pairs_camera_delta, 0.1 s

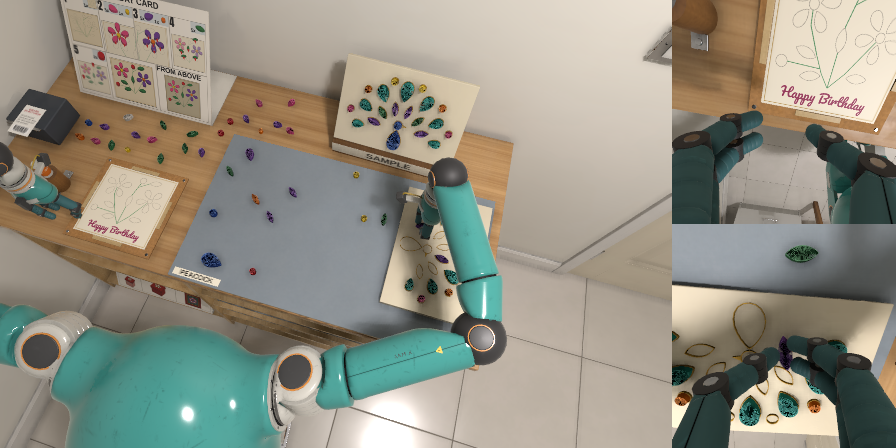R 211 1 1032, -2 40 92, 16 -91 39, 8, tips 0 -13 145, 12 11 147, -12 13 146. L -632 -27 991, -1 39 92, 99 13 -5, 40, tips 0 29 145, 12 -28 147, -12 -28 147. Base. Camera 1812, 1 -40 -92

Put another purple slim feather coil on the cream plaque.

R: position x=+39 y=+28 z=-10 rotation rx=-0.5 ry=-2.2 rz=-5.0 grip=-8 thumb thumb_x=+0 thumb_y=+6 thumb_z=-2 index index_x=+0 index_y=-5 index_z=-2 middle middle_x=+0 middle_y=-4 middle_z=-1 | L: position x=+0 y=+0 z=+0 rotation rx=+0.0 ry=-0.1 rz=+0.0 grip=-1 thumb thumb_x=+0 thumb_y=+0 thumb_z=+0 index index_x=+0 index_y=+0 index_z=+0 middle middle_x=+0 middle_y=+0 middle_z=+0
